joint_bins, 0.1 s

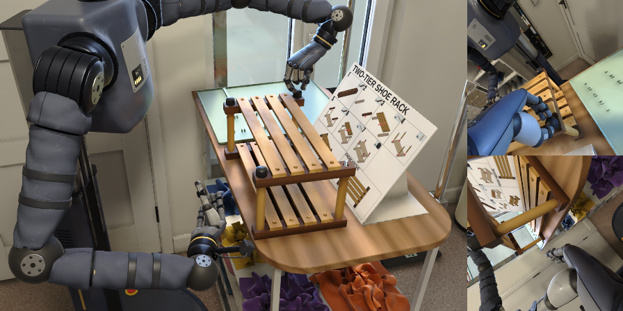R joints -14 31 -14 99 119 -79 55, 291 -99 129, -30 77 56, 24 63 -74, 96, tips 15 -12 123, 21 106 124, 4 106 125, -13 107 122, -28 104 102. L joints 89 49 -96 72 120 -106 -127, 493 321 218, 0 0 -100, 89 45 0, 16, tips 14 -31 125, 24 -62 126, 6 -63 125, -10 -41 66, -21 -39 60. Torso joints 818. Base. Camera 461 -967 806, -10 83 -55, 99 12 -1

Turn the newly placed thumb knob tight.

128 128 128 128 128 128 128 255 128 128 128 128 128 128 128 128 128 128 128 128 128 128 128 128 128 128 128 128 129 130 44 128 128 128 128 128 128 128 128 128 128 128 128 128 128 128 128 128 128 128
